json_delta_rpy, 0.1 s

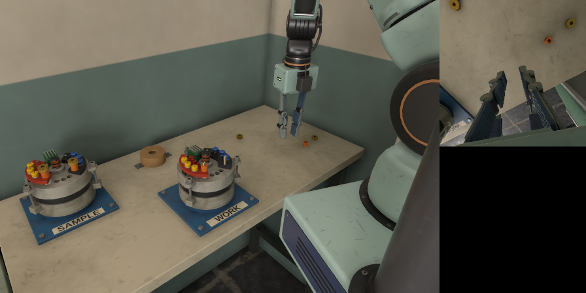R 495 -66 92, -1 0 -100, 8 -100 0, 28. Base. Camera -203 349 513, 82 -25 -52, -29 -96 0

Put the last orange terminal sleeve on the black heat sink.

{"arm": {"position": {"x": 10.7, "y": -20.1, "z": -6.7}, "rotation": {"roll": -0.1, "pitch": -0.2, "yaw": -4.1}}}
